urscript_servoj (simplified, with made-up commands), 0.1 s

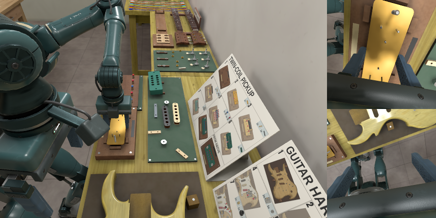R joints 146 48 -112 105 -50 102 -126, 365 -220 1163, 0 0 -100, 0 -100 0, 110. L joints 114 36 -118 126 -82 69 0, 347 125 900, 0 1 -100, 99 13 0, 58. Torso joints 344. Base. Camera 525 -386 1471, -2 73 -68, 100 7 5
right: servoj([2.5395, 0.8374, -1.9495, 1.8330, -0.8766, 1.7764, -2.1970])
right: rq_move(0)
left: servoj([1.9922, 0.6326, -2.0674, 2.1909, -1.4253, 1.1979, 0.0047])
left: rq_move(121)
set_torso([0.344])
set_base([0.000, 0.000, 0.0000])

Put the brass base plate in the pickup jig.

left: servoj([1.9877, 0.6335, -2.0710, 2.1904, -1.4325, 1.1959, 0.0044])
left: rq_move(135)
